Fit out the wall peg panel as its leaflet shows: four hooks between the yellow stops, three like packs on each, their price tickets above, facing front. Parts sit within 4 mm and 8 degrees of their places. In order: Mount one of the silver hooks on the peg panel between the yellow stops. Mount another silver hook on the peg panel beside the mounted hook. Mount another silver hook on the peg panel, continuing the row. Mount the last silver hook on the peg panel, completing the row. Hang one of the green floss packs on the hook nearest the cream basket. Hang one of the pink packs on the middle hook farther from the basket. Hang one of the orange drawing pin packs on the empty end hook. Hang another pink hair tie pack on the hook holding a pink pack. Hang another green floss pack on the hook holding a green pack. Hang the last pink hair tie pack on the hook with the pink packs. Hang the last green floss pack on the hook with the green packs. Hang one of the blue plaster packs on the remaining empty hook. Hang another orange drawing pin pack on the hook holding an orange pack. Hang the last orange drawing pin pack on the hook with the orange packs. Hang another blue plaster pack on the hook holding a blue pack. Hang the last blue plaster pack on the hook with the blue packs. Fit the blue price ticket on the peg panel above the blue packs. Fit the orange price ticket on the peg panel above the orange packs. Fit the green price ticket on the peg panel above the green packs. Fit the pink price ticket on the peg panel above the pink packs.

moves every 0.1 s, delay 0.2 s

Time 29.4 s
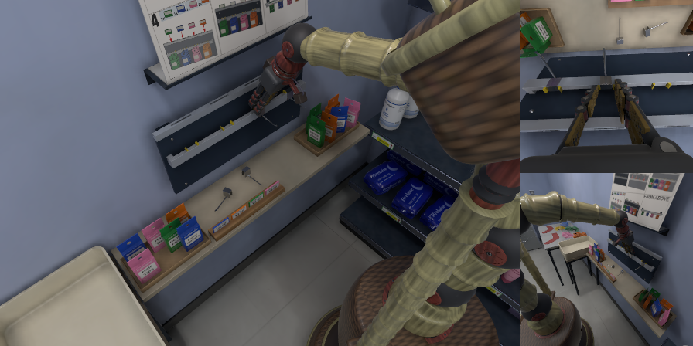C550 R496659451468587538424501435036e585583344

R530493469
R529502470500499500500
R521517474
R513529478499499500500
R503541483499498500500
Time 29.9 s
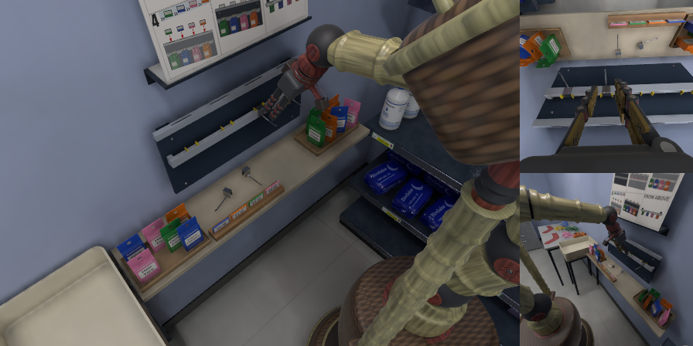C550 R508654437467586538425501434036e597582329

R496548488
R493551490500498500500
R491550491500498500500
R488549495500498500500
R484547500500498500500
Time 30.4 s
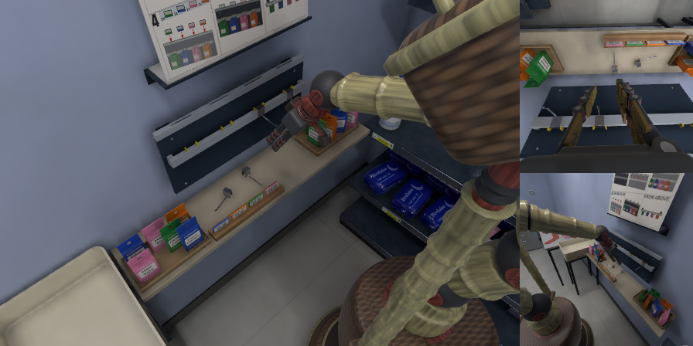C550 R508677428466587537427500432042e598583328

R479543506
R475537512500498501500
R472532517
R472528518
R475525517
